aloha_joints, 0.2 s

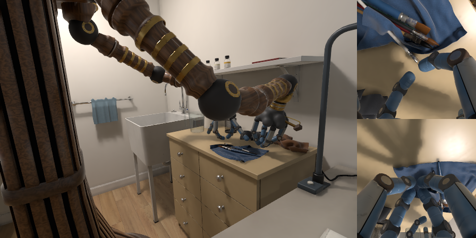R joints 45 39 -59 76 52 -93 -121, 732 -267 204, 0 34 -94, -71 67 24, 11, tips 0 -15 179, 15 0 179, 0 16 179, -16 0 179. L joints 14 62 -94 74 66 -74 63, 689 -69 192, 0 -8 -100, -100 1 0, 16, tips 0 18 168, 146 0 158, 0 -17 169, -146 0 158. Torso joints 462. Base. Camera 0 -781 494, 48 86 -18, 86 -50 -7
[0.253, 1.082, -1.647, 1.297, 1.150, -1.300, 1.092, 0.08, 0.000, 0.018, 0.168, 0.146, 0.000, 0.158, 0.000, -0.017, 0.169, -0.146, 0.000, 0.158, 0.785, 0.681, -1.026, 1.333, 0.913, -1.619, -2.113, 0.06, 0.000, -0.015, 0.179, 0.015, 0.000, 0.179, 0.000, 0.016, 0.179, -0.016, 0.000, 0.179, 0.462, 0.000, 0.000, 0.000]

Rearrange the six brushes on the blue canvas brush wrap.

[0.251, 1.081, -1.646, 1.294, 1.149, -1.300, 1.098, 0.08, 0.000, 0.017, 0.168, 0.146, 0.000, 0.157, 0.000, -0.018, 0.170, -0.145, 0.000, 0.157, 0.783, 0.681, -1.026, 1.329, 0.913, -1.617, -2.114, 0.06, 0.000, -0.016, 0.179, 0.016, 0.000, 0.179, 0.000, 0.015, 0.179, -0.016, 0.000, 0.179, 0.462, 0.000, 0.000, 0.000]
